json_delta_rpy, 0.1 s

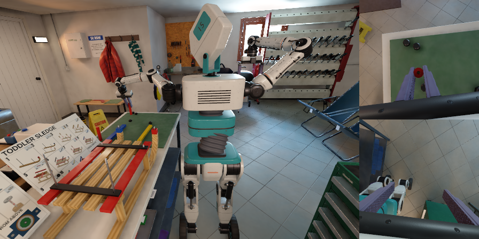R 321 -300 366, 0 0 -100, 0 -100 0, 128. L 490 669 141, 42 -3 -91, -8 -100 0, 20. Base. Camera -891 127 602, 91 6 -40, 5 -100 -4

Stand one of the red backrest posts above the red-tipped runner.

{"left": {"position": {"x": -22.4, "y": -1.6, "z": 10.9}, "rotation": {"roll": 0.0, "pitch": -0.1, "yaw": 4.7}, "grip": 0.00}}
